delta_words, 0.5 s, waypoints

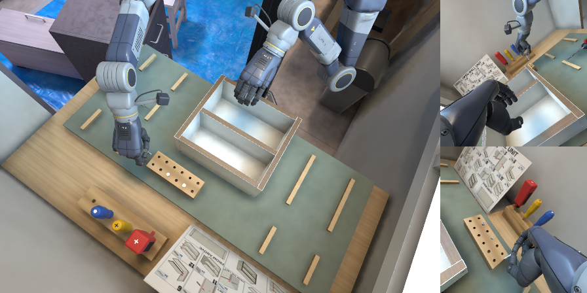R -164 700 242, 15 99 4, -11 6 -99, 0, tips 18 37 106, 19 55 107, 6 45 63, -10 43 56, -22 42 51. L 117 628 410, -9 99 -12, 59 14 80, 34, tips 15 -22 124, 21 -71 125, 4 -71 125, -12 -71 122, -28 -74 109. Base. Camera 840, 7 93 35, 100 -7 0

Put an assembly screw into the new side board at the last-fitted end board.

R left 12 up 47 away 42 tipaway 8 cw 19 tipright 21 open 1t500503498i501498499m500500501r500500500l500500500 L left 11 down 35 away 60 tipaway 7 ccw 2 tipright 2t500500499i500500500m500500500r500500500l500500500 B500500500
